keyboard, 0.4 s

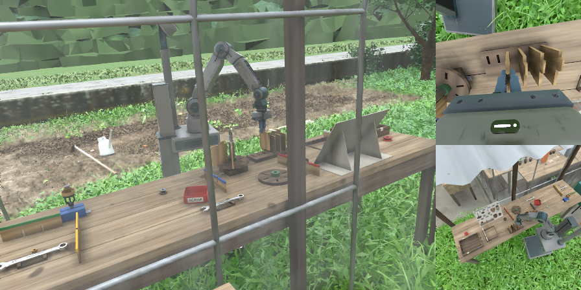R 226 501 1860, 0 100 0, 90 0 44, 7. Base. Camera 1464, -3 29 96, 100 9 0

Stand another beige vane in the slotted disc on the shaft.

> a50 r31 s35 e33 x7
